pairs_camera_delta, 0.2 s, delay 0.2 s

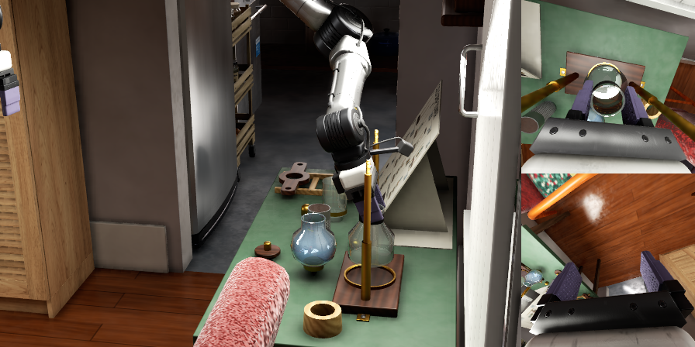R -519 -132 1664, 3 93 36, -90 -14 42, 94. L 217 71 1673, 39 88 26, -20 36 -91, 46. Base. Camera 845, -3 -93 -36

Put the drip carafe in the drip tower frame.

R: position x=+0 y=+0 z=+0 | L: position x=-1 y=+19 z=+7 rotation rx=-0.1 ry=+0.1 rz=+0.0 grip=-10 | base forward=+0 left=+0 turn_left=+0.0
